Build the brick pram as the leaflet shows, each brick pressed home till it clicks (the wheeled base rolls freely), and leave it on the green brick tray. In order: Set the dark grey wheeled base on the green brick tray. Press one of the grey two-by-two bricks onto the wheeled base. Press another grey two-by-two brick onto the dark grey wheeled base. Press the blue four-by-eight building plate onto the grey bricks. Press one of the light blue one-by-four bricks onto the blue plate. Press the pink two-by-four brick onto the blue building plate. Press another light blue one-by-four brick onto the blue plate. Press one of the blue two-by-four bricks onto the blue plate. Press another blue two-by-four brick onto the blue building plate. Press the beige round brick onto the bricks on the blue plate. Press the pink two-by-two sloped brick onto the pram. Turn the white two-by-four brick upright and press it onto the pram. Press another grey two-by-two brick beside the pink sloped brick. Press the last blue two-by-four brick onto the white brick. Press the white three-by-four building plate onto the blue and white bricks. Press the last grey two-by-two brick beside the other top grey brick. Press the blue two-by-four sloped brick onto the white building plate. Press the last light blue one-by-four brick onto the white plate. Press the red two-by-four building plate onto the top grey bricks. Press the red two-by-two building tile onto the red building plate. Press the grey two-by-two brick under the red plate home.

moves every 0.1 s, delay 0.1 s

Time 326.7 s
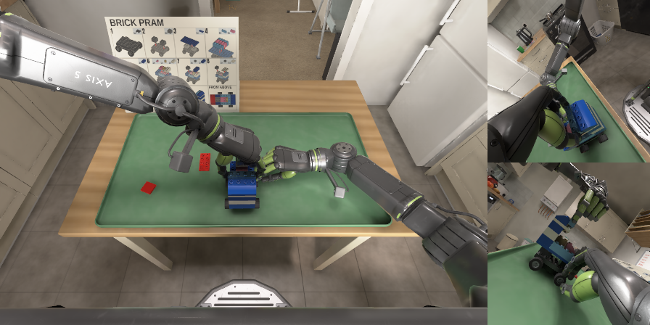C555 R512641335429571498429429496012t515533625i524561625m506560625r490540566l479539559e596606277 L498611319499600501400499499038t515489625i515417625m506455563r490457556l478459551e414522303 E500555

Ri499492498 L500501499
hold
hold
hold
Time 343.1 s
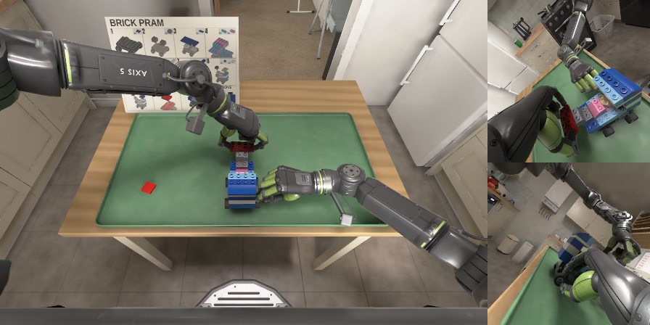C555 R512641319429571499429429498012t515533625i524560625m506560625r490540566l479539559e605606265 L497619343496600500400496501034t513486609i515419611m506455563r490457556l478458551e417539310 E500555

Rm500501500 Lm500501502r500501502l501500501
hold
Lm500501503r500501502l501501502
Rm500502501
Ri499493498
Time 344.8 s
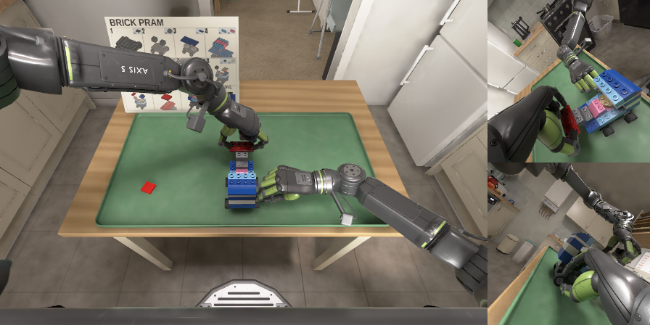C555 R513640319430571499429430498011t515533625i523558625m506561626r490540566l479539559e605606264 L497618343495600499400495502033t516486610i515420612m506456567r490458559l478459554e418538310 E500555

R507492499 L499489499t499504504i500496505m500500499r500500499l500500499
R505494499i501503501m500499500 L500487499t499505506i500495506m500500502r500501501l500500501
Ri501506502 L500487499m500501505r500500503l501502503
Ri501506502 L499488499m500500506r500500504l501502503
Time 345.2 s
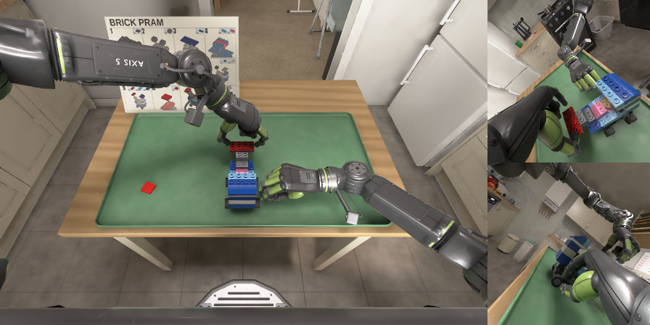C555 R515638319430572499429430498010t515533625i523556625m507561626r490540566l479539559e607604264 L498613343495600499400495502039t515491616i515416618m506456568r490459560l478460554e417536309 E500555

Ri501504501 L499488499t500501501i500499500m500500505r500500504l501501503
L499492499r500500502
Lm500500502r500500502l500500502
Lr500500502l500500502
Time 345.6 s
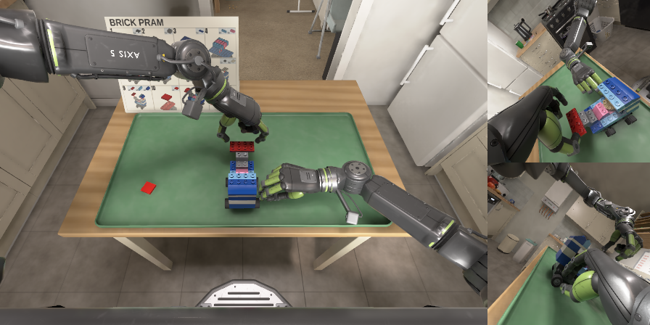C555 R515638319430572499429430498012t515533625i524560626m506560626r490540566l479539559e607604264 L497610343495600499400496502041t515492617i515415618m506456574r490459565l479461559e417534308 E500555

Lm500500501
Lr500501501
Lr500501501
L499495499
L499489499
L495482498
L486475496
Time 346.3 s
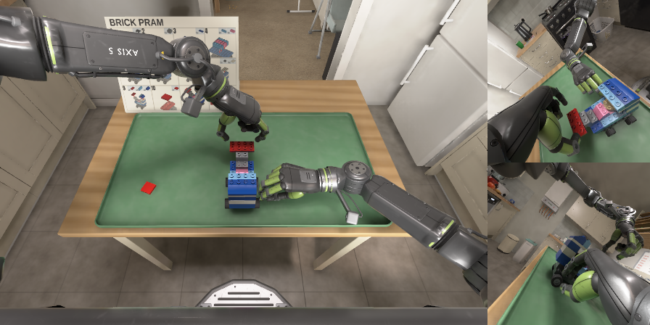C555 R515638319430571499429430498012t515533625i524560626m506560626r490540566l479539559e607604264 L497607343495600499400495502041t515492617i515415618m506456574r490460566l479461559e416532307 E500555

L474477495
L463488493
L463498493
L473501495
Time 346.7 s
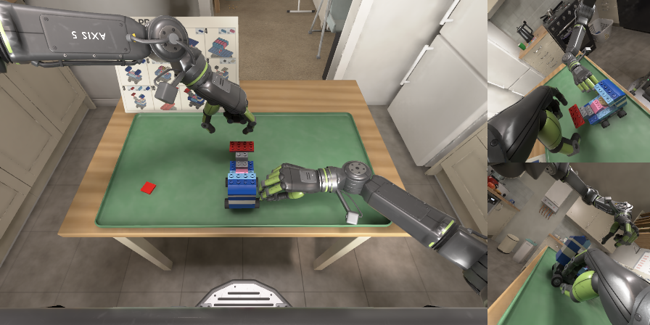C555 R515638319430571499429430498012t515533625i524560626m506560626r490540566l479539559e607604264 L485600341496600499400496501041t515492617i515415618m506456574r490460566l479461559e404530301 E500555

L486500497
hold
L500499499
hold
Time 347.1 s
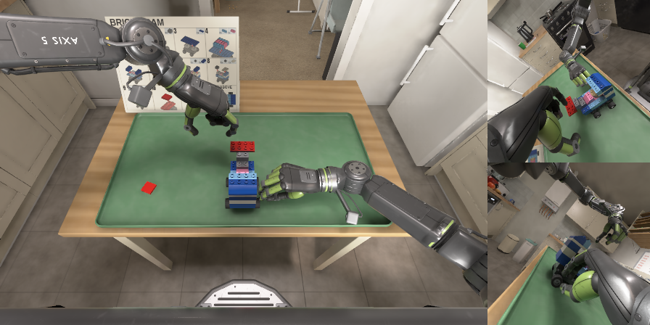C555 R515639319430572499428430498012t515533625i524560626m506560626r490540566l479539559e607604264 L480600340496600499400496502041t515492617i515415618m506456574r490460566l479461559e402530299 E500555

hold
hold
hold
L502499499500500499500
L507497498500500496500
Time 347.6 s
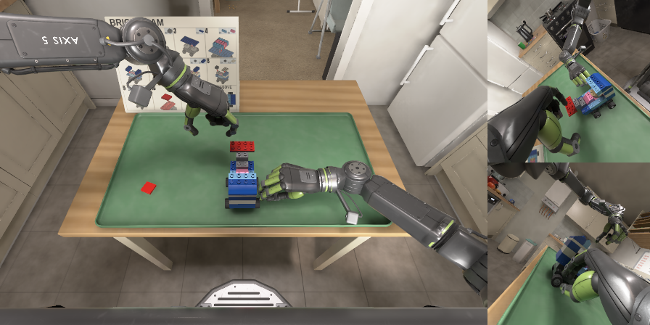C555 R515638319430572499428430498012t515533625i524560626m506560626r490540566l479539559e607604264 L481600340496600499400496502041t515492617i515415618m506456574r490460566l479461559e402530300 E500555

L513495497501500492500
L519492497501500488500
L525487497501499484500e497511501
L529483498501498480500e498513502
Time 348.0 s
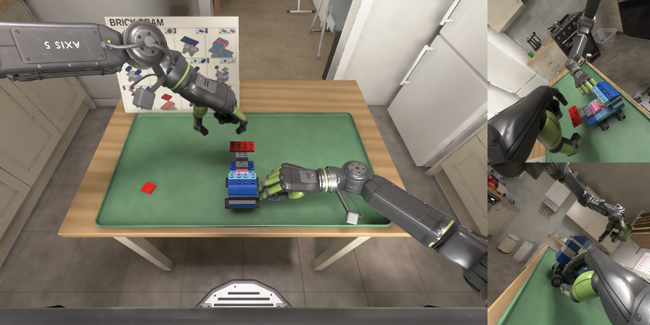C555 R515638319430572499428430498012t515533625i524560626m506560626r490540566l479539559e607604264 L489597339513599500401513501041t515492617i515415618m506456574r490460566l479461559e401534300 E500555

L532478500502496477500e494517500
L531473503502493475500e494521500
L528468507502490473500e493523499
L523464513502487473500e491525497
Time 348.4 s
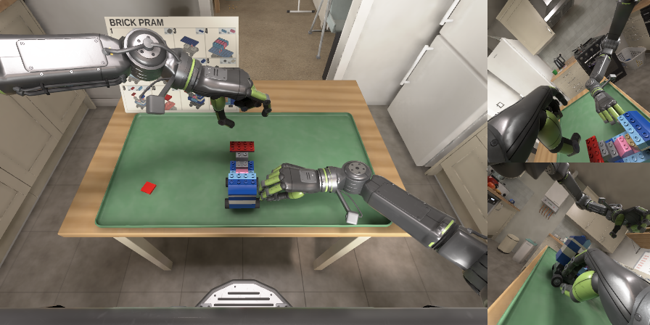C555 R515639319430572499428430498012t515533625i524560626m506560626r490540566l479539559e607604264 L504586341547588506412547493041t515492617i515415618m506456574r490460566l479461559e398542300 E500555

L515463519502483473500e491528496
L505465524500479475500e491529495
L493469529498475478500e491530493
L482478532495472482500e491531491
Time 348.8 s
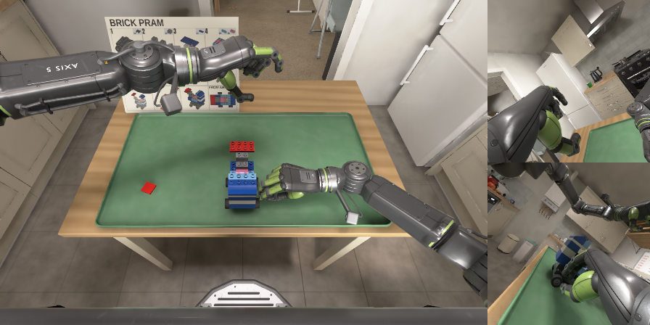C555 R515639319430572499428430498012t515533625i524560626m506560626r490540566l479539559e607604264 L508570353571566525440575471041t515492617i515415618m506456574r490460566l479461559e394553297 E500555

L471488533492470486500e489530488
L463501531489470491500e490529487
L456515526485471496500e490529485
L452528516480473502500e490529483
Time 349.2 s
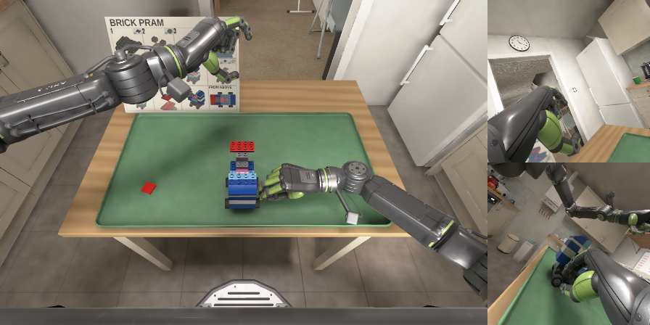C555 R515639319430572499428430498012t515533625i524560626m506560626r490540566l479539559e607604264 L493570367564562545471574439041t515492617i515415618m506456574r490460566l479461559e390565292 E500555

L450538504477477507500e490527481
L450542493477483513500e490523480
L453536487482491517500e492517482
L460526484487499519500e492512484
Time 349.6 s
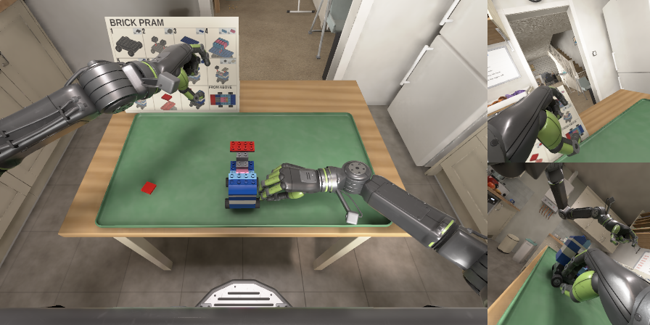C555 R515639319430572499428430498012t515533625i524560626m506560626r490540566l479539559e607604264 L471588366541584536481547414041t515492617i515415618m506456574r490460566l479461559e385575283 E500555

L465518482489505519500e493509486
L469514479490509518500e494506488
L472512477491512516500e493506487
L475510474492514514500e494506487
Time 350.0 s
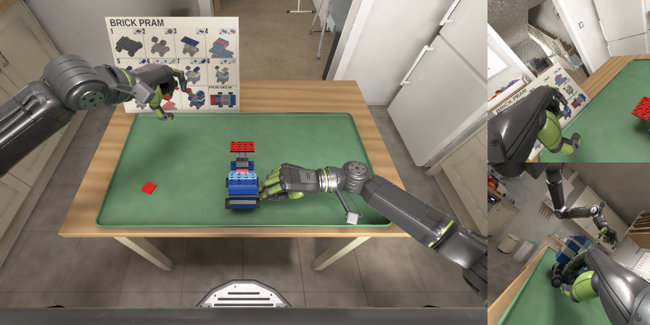C555 R515639319430572499428430498012t515533625i524560626m506560626r490540566l479539559e607605264 L456595356520596519461526411041t515492617i515415618m506456574r490460566l479461559e382578277 E500555

L477507473493516512500e495505488
L480505473493517511500e495504489
L483503474494517509500e497505491
L485500476496516507500e497503491
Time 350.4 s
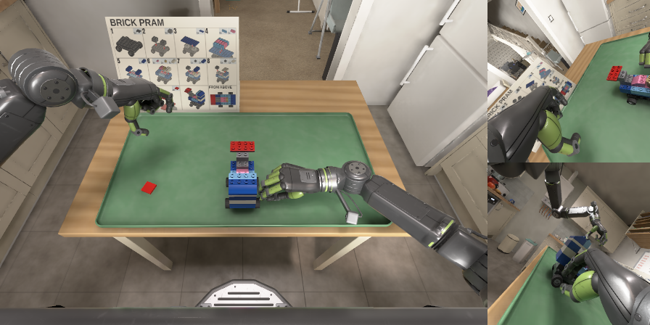C555 R515639319430572499428430498012t515533625i524560626m506560626r490540566l479539559e607604264 L446598345508600506438509422041t515492617i515415618m506456574r490460566l479461559e380580271 E500555

L487499478497515505500e497502492
L489499480497514504500e498502494
L492499483498512504500e498501496
L494498487499510503500e498500496
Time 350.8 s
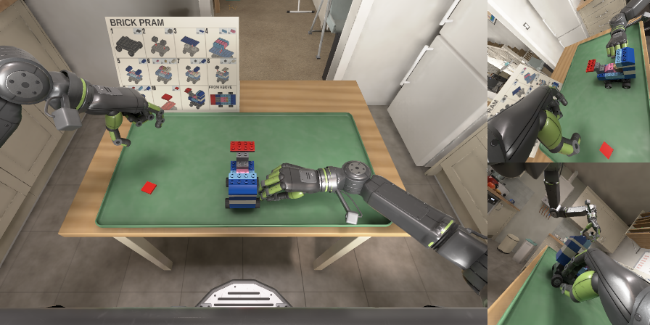C555 R515638319430572499428430498012t515533625i524560626m506560626r490540566l479539559e607604264 L441598336502600501423502436041t515492617i515415618m506456574r490460566l479461559e378581268 E500555

L495498490499507502500e499499498
L497498493499505501500e500500499
hold
hold
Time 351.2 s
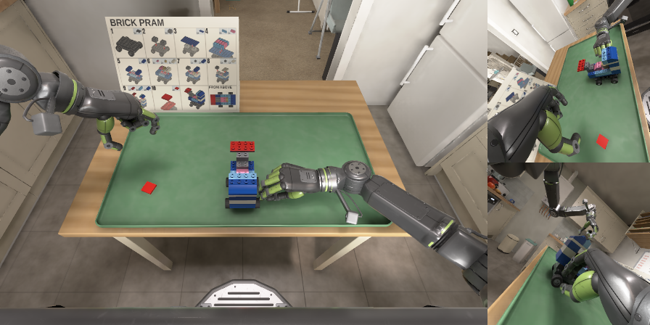C555 R515639319430572499428430498012t515533625i524560626m506560626r490540566l479539559e607605264 L440598333500600500418500442041t515492617i515415618m506456574r490460566l479461559e378581267 E500555

hold
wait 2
L502499499
hold
hold
